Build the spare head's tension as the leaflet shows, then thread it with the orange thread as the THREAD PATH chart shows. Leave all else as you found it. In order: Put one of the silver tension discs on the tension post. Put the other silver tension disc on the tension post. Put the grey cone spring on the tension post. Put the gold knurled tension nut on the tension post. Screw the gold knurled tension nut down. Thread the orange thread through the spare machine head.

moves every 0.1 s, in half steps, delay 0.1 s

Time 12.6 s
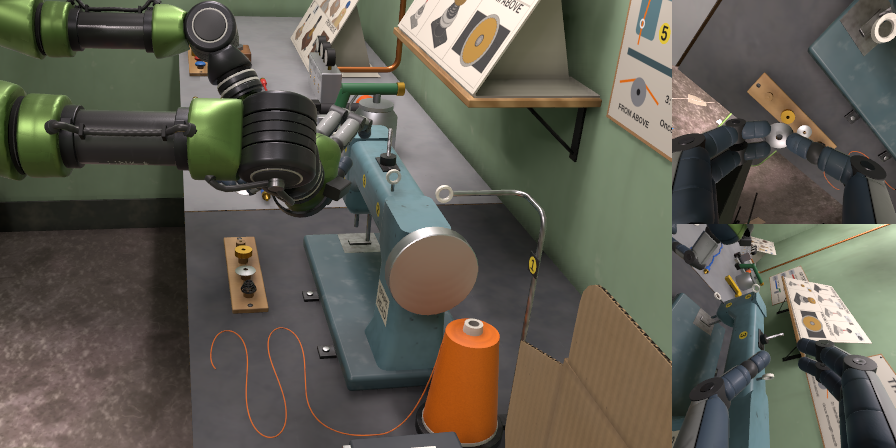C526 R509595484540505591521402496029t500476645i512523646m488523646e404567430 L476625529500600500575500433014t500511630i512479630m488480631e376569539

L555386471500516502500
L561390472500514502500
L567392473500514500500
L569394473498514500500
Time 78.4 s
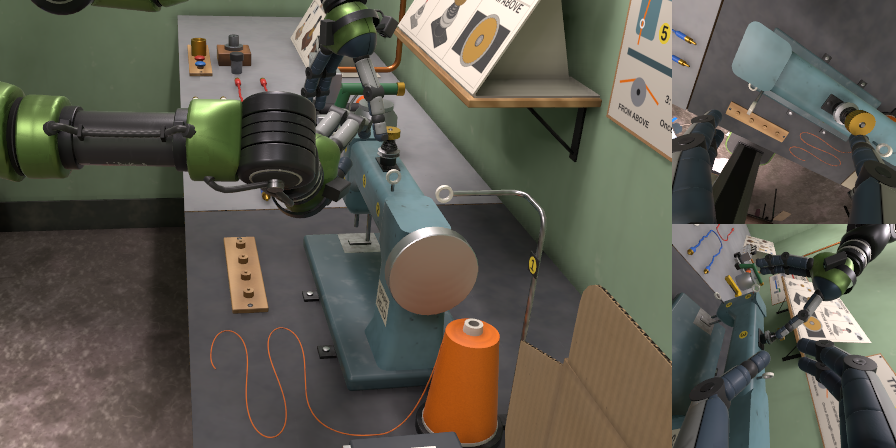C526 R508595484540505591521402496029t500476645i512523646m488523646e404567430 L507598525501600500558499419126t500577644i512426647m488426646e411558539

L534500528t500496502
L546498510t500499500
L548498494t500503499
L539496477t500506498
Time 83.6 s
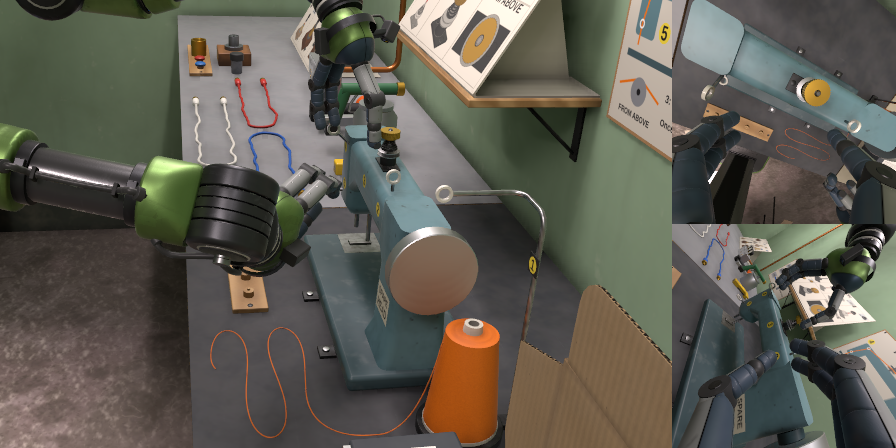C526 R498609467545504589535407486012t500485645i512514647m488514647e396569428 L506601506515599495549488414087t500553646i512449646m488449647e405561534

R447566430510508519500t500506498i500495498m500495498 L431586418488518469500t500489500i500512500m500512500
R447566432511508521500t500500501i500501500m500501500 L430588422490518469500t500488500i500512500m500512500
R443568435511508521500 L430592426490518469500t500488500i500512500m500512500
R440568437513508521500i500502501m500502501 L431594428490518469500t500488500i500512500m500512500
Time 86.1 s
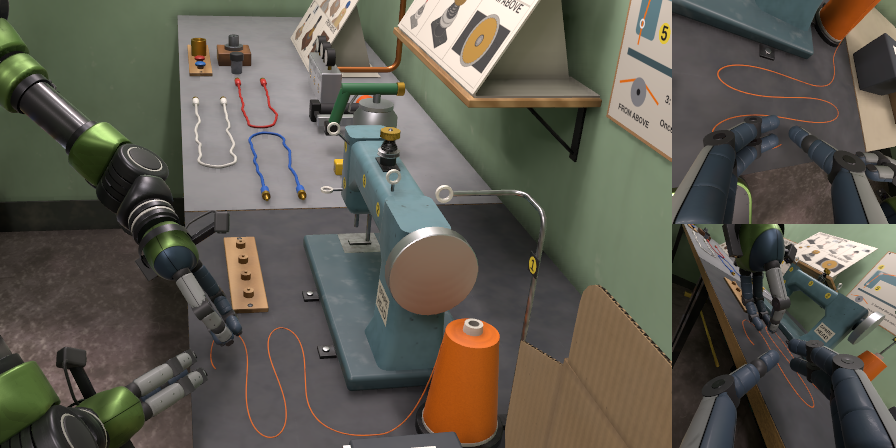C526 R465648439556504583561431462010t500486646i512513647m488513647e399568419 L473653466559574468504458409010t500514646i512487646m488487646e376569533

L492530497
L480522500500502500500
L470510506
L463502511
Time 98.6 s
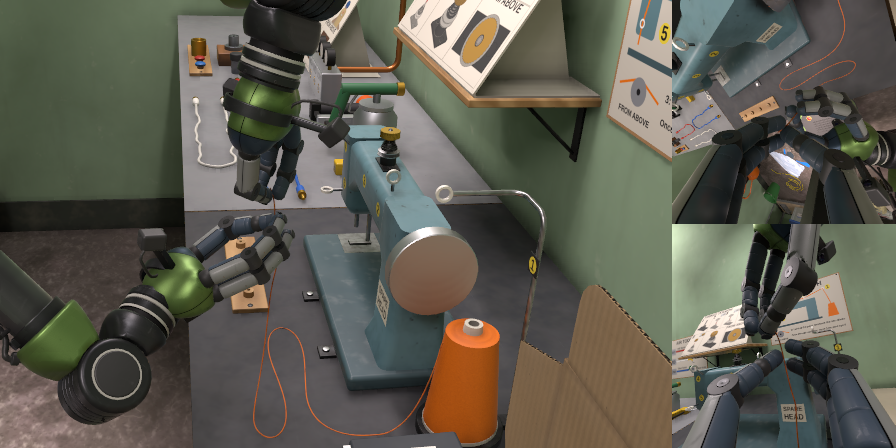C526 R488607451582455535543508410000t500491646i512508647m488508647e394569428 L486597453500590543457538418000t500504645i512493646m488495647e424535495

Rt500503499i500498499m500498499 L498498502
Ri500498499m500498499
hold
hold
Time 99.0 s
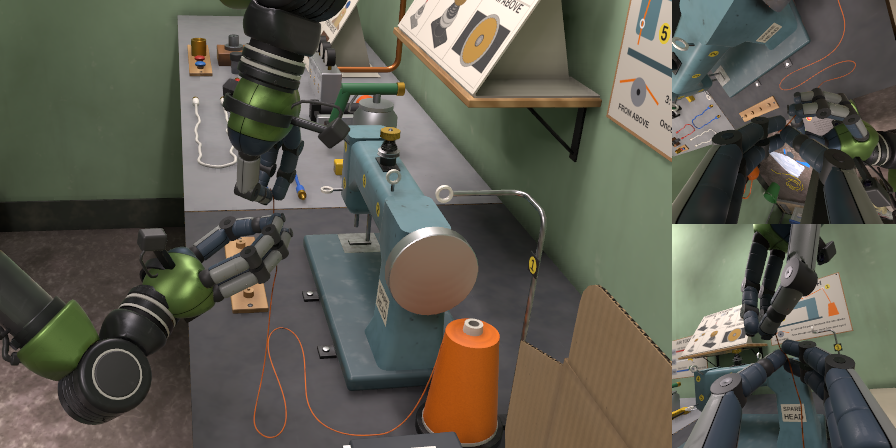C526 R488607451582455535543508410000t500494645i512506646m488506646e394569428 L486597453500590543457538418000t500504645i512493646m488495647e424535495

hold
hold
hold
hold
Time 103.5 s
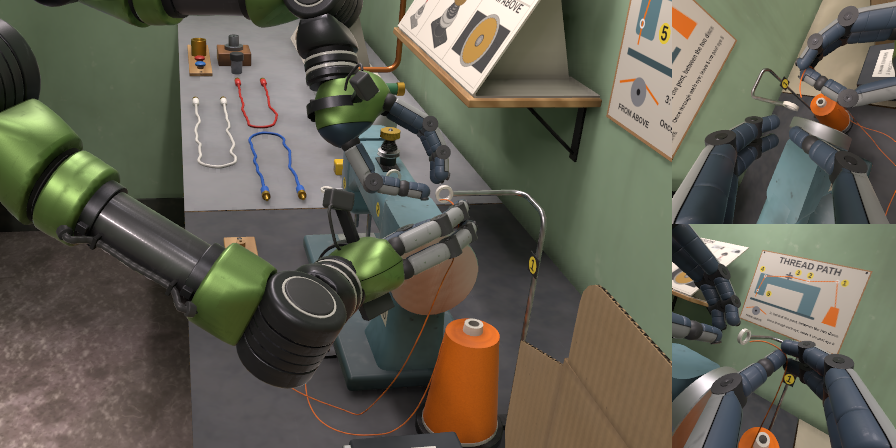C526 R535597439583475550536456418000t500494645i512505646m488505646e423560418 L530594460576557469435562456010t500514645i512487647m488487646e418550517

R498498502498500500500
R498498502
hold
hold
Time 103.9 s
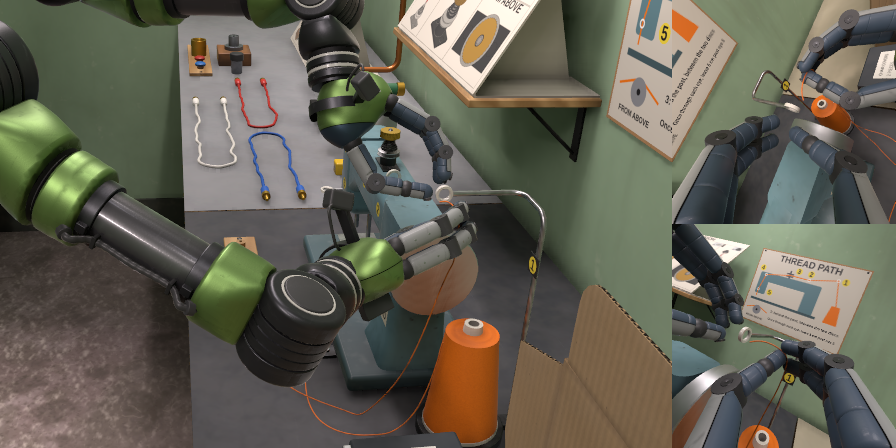C526 R535597439583475550536455418000t500494645i512505646m488505646e423560418 L530594459576557468435562457010t500514645i512487647m488487646e418550517

hold
hold
hold
hold
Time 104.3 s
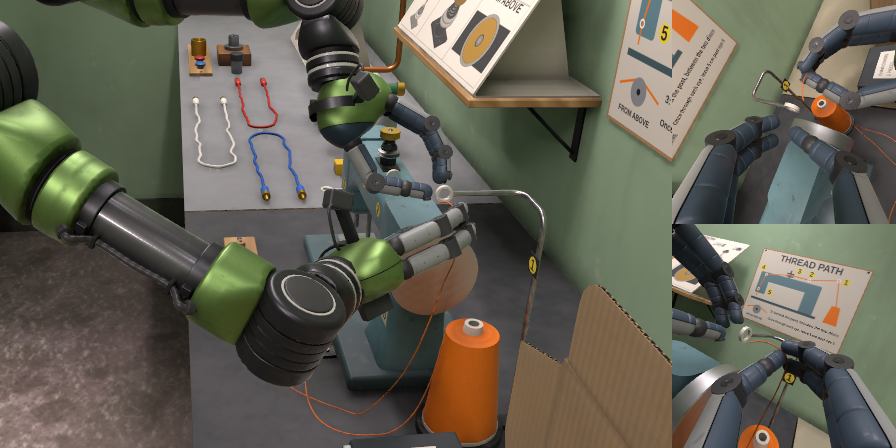C526 R535597439583475550536455418000t500494645i512505646m488505646e423560418 L530594459576557468435562457010t500514645i512487647m488487646e418550517

hold
hold
hold
R501494512505504493500 L498500500500498502500
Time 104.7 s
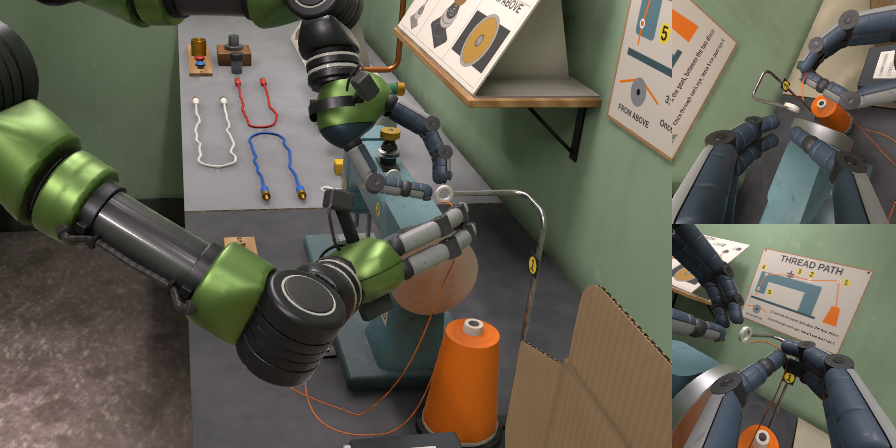C526 R535597439583475550536455418000t500494645i512505646m488505646e423560418 L530594459576557468435562457010t500514645i512487647m488487646e418550517

R505494522509508489500 L498502498500498504500
R501498528509508491500 L499504494503498506500
R496504529 L499504494503498506500
R489506526 L497504494503498506500
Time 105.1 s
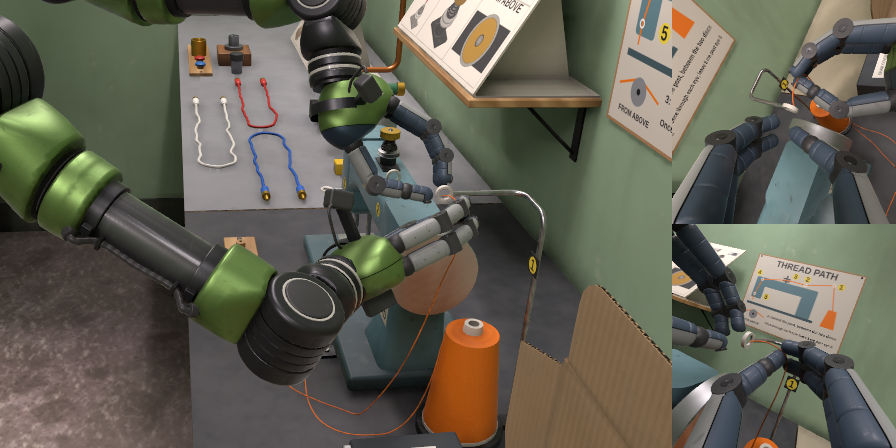C526 R536597442583469546531458415000t500494645i512505646m488505646e424560420 L530595459575559469434561457010t500514645i512487647m488487646e420549516

R485506526 L497504494501496506500
R487504522 L498502496501498506500
R488502518 L498500496500498504500
R494500513
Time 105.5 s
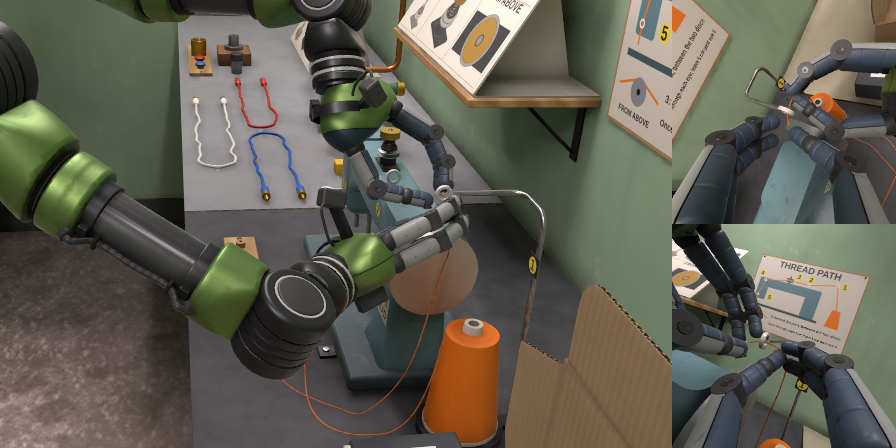C526 R534598446583469546531458415000t500494645i512505646m488505646e422561421 L530596458573562471432559456010t500514645i512487647m488487646e421547515

L498500500
hold
R494498503
hold
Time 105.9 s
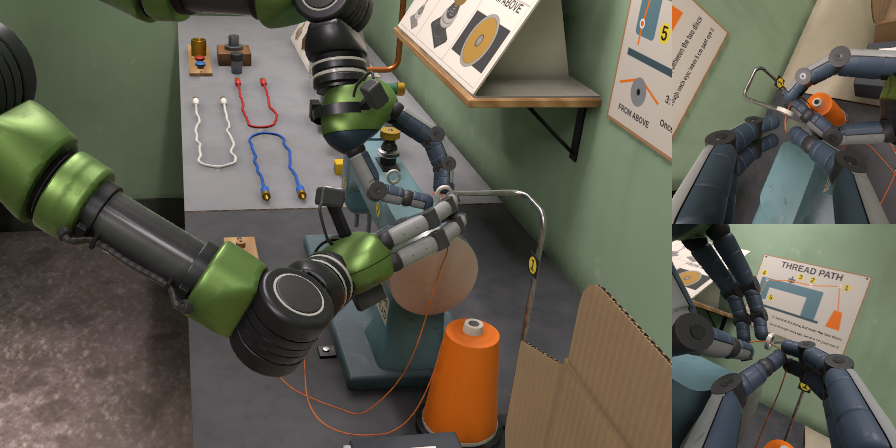C526 R534598447583469546531458415000t500494645i512505646m488505646e421562422 L530596457573562471432559456010t500514645i512487647m488487646e422547515

hold
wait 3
Li500501500
Lt500496500i500506500m500505500
L496496500
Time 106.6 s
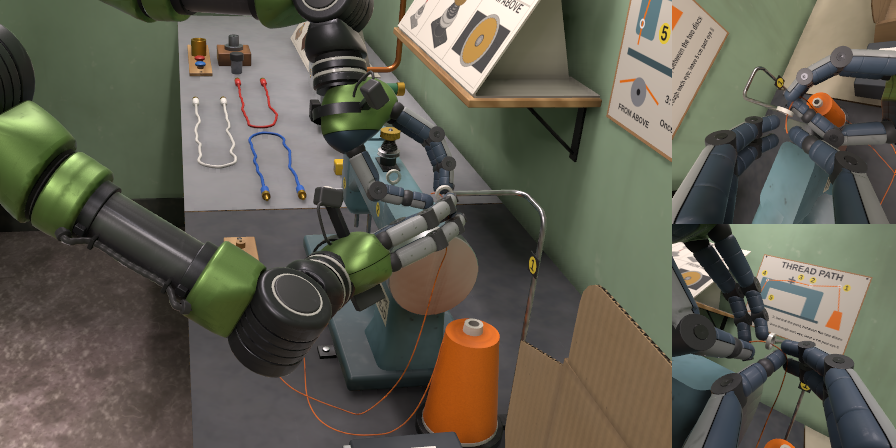C526 R534598447583469546531458415000t500494645i512505646m488505646e421562422 L530596457573562471432559456008t500513645i512488647m488488646e422547515

Lt500496500i500506499
Lt500496500i500505499m500505500
L496498502t500496500
R498498502 Lt500496500i500504500m500505500
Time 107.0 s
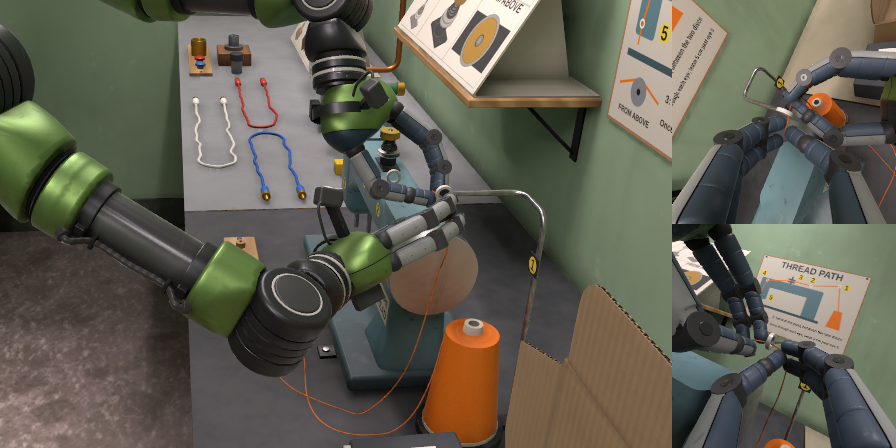C526 R534598447583469546531458415000t500494645i512505646m488505646e421562422 L530596457573562471432559456000t500507645i512495646m488495647e422547515

Lt500496500i500504500m500505500
Lt500495500i500504500m500505500
Lt500495500i500504500
Lt500497499i500503499m500503499
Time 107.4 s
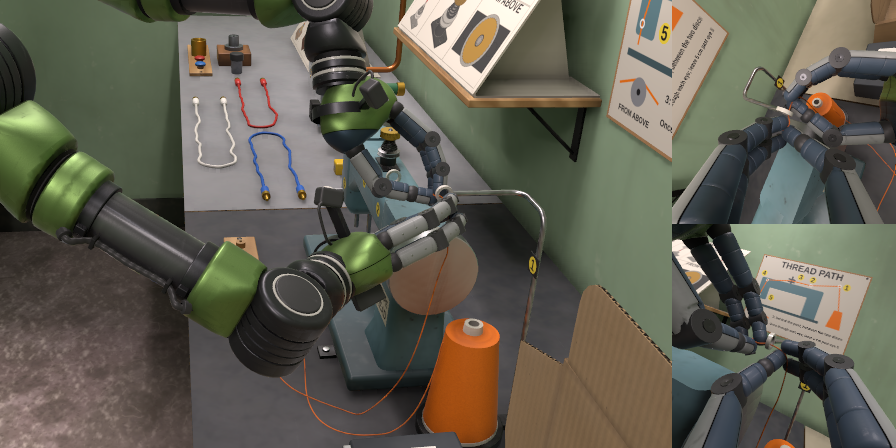C526 R534598447583469546531458415000t500494645i512505646m488505646e421562422 L530596457573562471432559456000t500506647i512496648m488497648e421547515

Lt500496498i500504498m500505498
Ri500499500m500500501 Lt500495498i500505498
R498496500t500497500i500503500m500503500
R498494496t500493500i500506500m500506500
R499494494t500492500i500507500m500507500
R493496491
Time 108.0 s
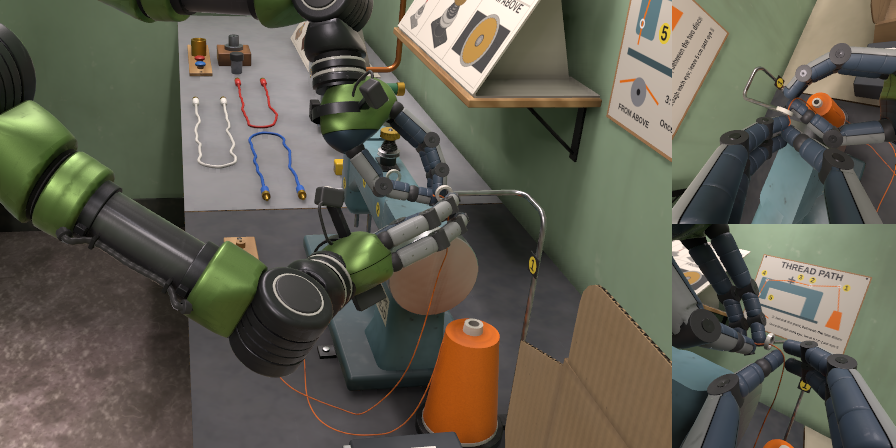C526 R534598446583469546531458415004t500488645i512510646m488510646e421562421 L530596457573562471432559456000t500506647i512497647m488498648e421547515

R486502486
R471508481
R457512477
R450510490494496499500 L495496509
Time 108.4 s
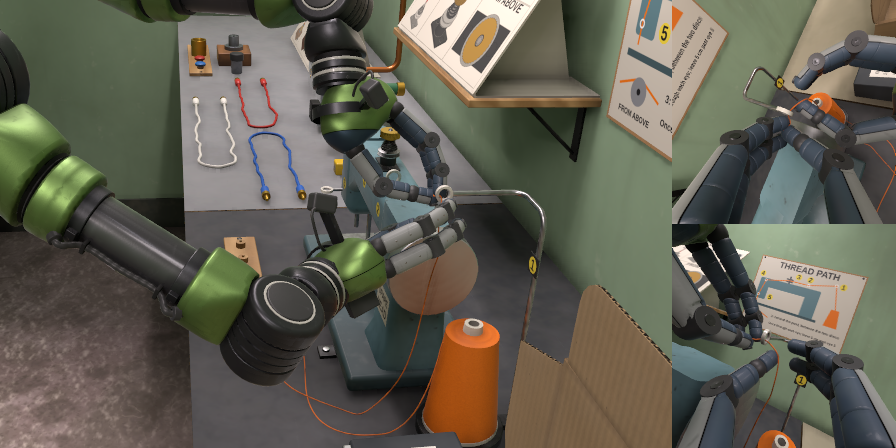C526 R531599443583469546531458415010t500486645i512513646m488513647e418563421 L530596457573562471432559456000t500506647i512497647m488498648e421547515

R453506512482494498500 L493494521500498502500
R462500537469490496500 L489492540499496508500
R473494556463488497500 L485490560498490516500
R482488565459486495500 L483486575497484525500
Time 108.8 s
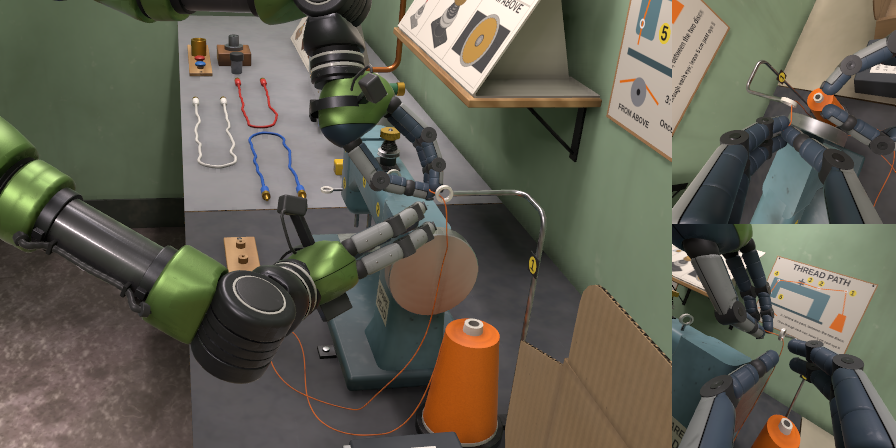C526 R524600447580475554534446424010t500486645i512513646m488513647e410566423 L529595463571565473431556454000t500506647i512497647m488498648e420549517

R486486568457486495500 L480486583498480532500
R490484566457486495500 L478488583498478534500
R490482566457488495500 L478488585497478537500
R490480564459488495500 L478488585497478537500
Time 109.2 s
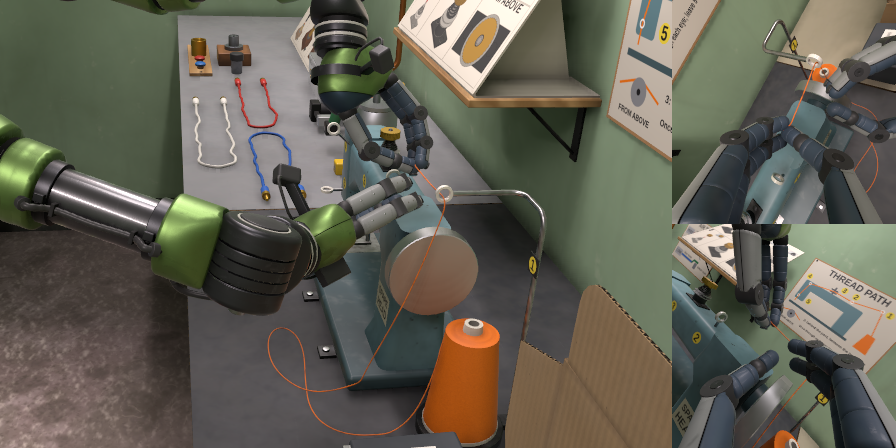C526 R522598460575490566538426445010t500486645i512513646m488513647e405567426 L525594479558579480428539443000t500506647i512497647m488498648e422549522

R490480566459488495500 L478486585497478537500
R490478566459486495500 L480486579498480532500
R492476565457486495500 L484488568498484529500
R494478563459488495500 L488492550499488520500
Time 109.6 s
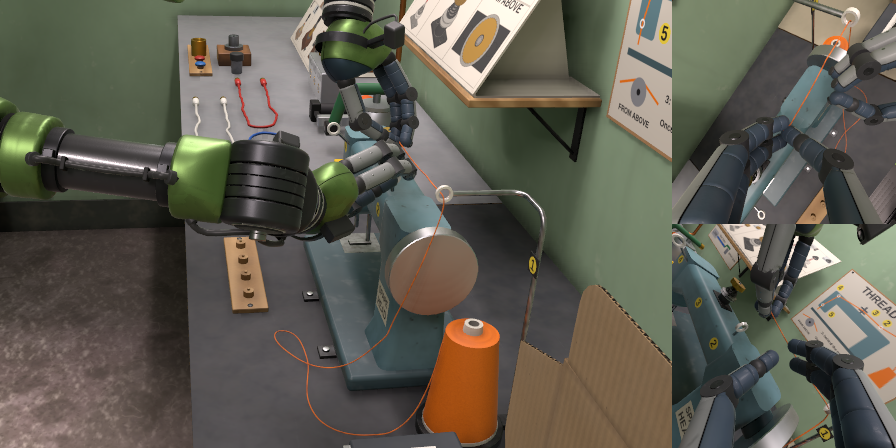C526 R521595470570503572539415466010t500486645i512513646m488513647e403568429 L522592491545588484428525435000t500506647i512497647m488498648e425548527

R499480561463490495500 L492494531500492512500
R507486556473492495500 L494498517501496506500
R516492546 L495498507500498504500
R518496534
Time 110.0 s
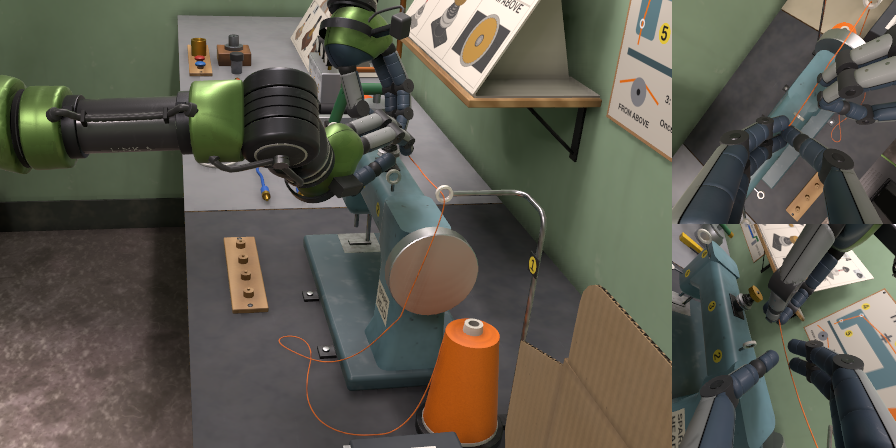C526 R522593480566514574538409483010t500486645i512513646m488513647e405567431 L521592495541590486429521432000t500506647i512497647m488498648e426547529

R519500524498498500500
R512500517
R507498511
hold
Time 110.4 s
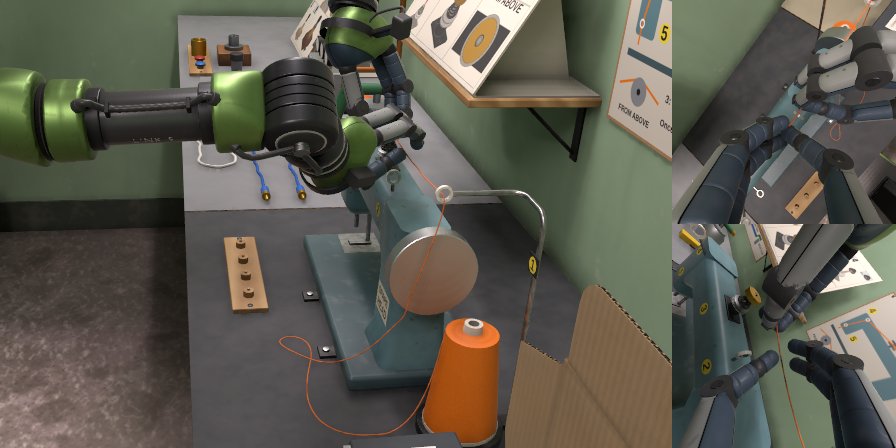C526 R525594483566515574539409484010t500486645i512513646m488513647e408566432 L521592495540591486429521432000t500506647i512497647m488498648e426547529

R499498504
R498498502
hold
hold
hold
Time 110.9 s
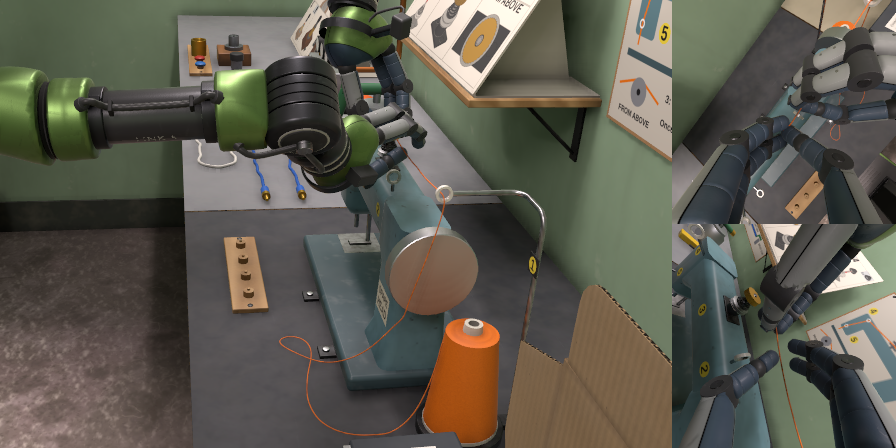C526 R525594484566515574539409484010t500486645i512513646m488513647e409566432 L521592495540591486429521432000t500506647i512497647m488498648e426547529

R496500500t500504500i500496500m500495500 L498498500
R492500499 L498498498
Rt500504500i500496500m500495500
Rt500504500i500495500m500495500
Rt500504500m500496500 L498498500
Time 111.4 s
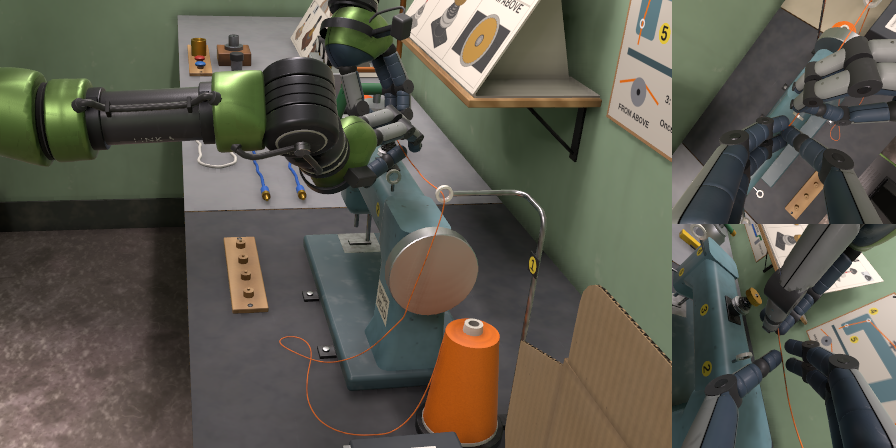C526 R524594483566515574539409484000t500490645i512508646m488507647e408566432 L521592494540591486429521432000t500506647i512497647m488498648e426547528

Rt500504500i500496500m500497500
Rt500501499i500499499m500498499
Rt500501499i500498499m500498499
Rm500497499
hold
Rt500501500i500499500
hold
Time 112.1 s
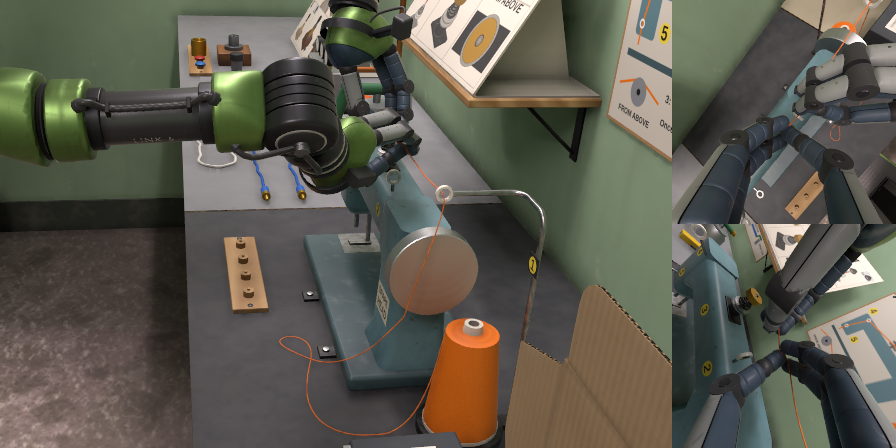C526 R524594483566515574539409484000t500493645i512505646m488503646e408566432 L521592494540591486429521432000t500506647i512497647m488498647e426547528

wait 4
Lt500497498i500502498m500502498
Lt500502499i500497499m500497499
Lt500507499i500492499m500491499
Lt500508500i500491500m500490500
hold
Lt500503500m500496500
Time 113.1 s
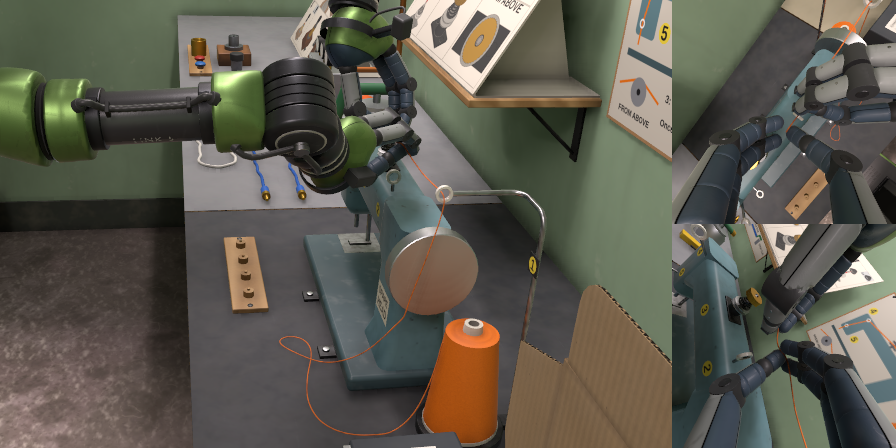C526 R524594483566515574539409484000t500493645i512505646m488503646e408566432 L521592494540591486429521432007t500513646i512489647m488488647e426547528

hold
hold
hold
hold
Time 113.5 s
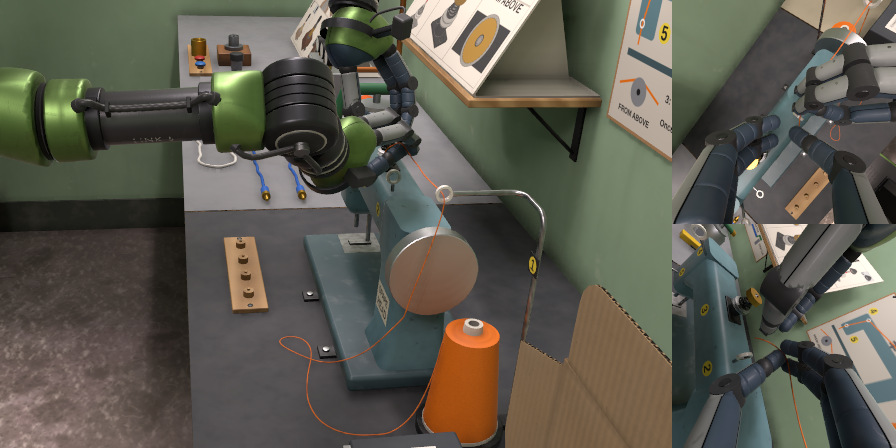C526 R524594483566515574539409484000t500493645i512505646m488503646e408566432 L521592494540591486429521432010t500514646i512487647m488487646e426547528

R499500494503504506500 L495496505
R500504482510512517500 L491492511
R500508472515518526500 L488488516
R500510466518520530500 L488486518502502500500
R500510470520520532500 L491498507506504503500
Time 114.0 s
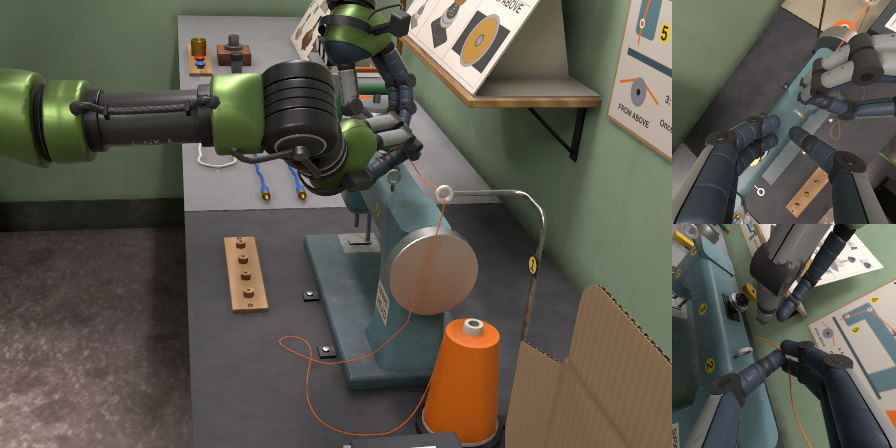C526 R525595480569518570546415476000t500493645i512505646m488503646e408567431 L520591496540590486429521432010t500514646i512487647m488487646e425548529

R501514474520520532500 L497518492511508507500
R500522482520518530500 L502538482513512510500
R501530490518518530500 L506554483516514512500
R500530496515516526500 L505554491513512510500
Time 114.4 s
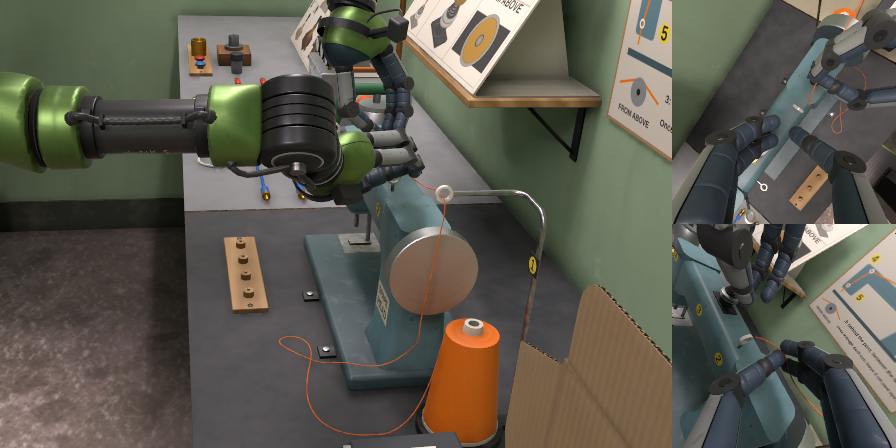C526 R525598475573523564557428461000t500493645i512505646m488503646e408566430 L520594495536593489425522437010t500514646i512487647m488487646e429544527

R498526502513514521500 L502546502509508509500
R497518504508510513500 L499532506505506505500
R495510505505506507500 L497518508
R494504503502502504500 L497508506
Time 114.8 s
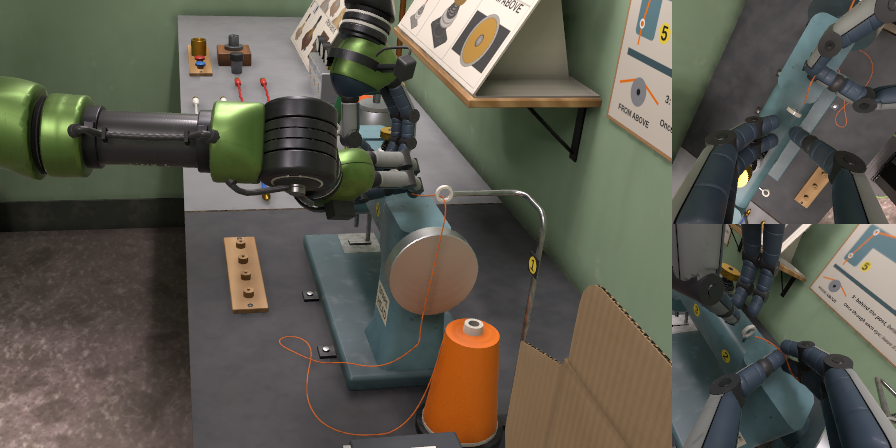C526 R525603475575528560562438451000t500493645i512505646m488503646e408566430 L521603495530595493421521443010t500514646i512487647m488487646e433540525

hold
hold
hold
hold
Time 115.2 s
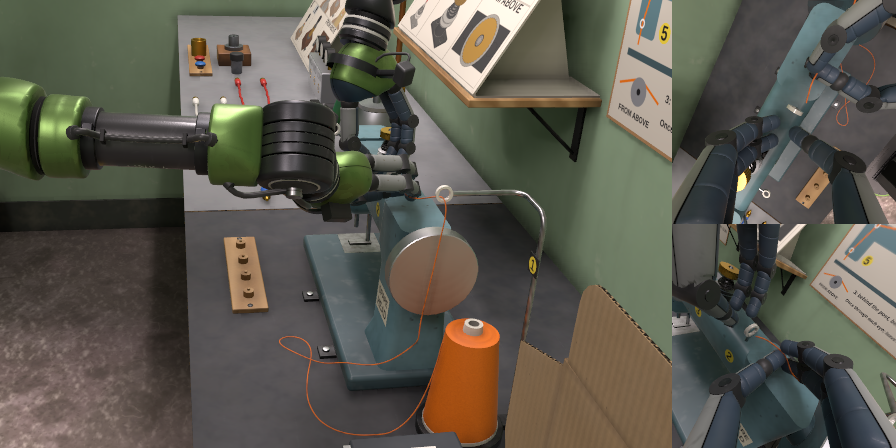C526 R525603475575528560563440450000t500493645i512505646m488503646e408566430 L521603495530595493421521443010t500514646i512487647m488487646e433540526

hold
hold
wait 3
R501502512504502501500 L496500499498498498500
R505508522508502503500 L494502497497496494500
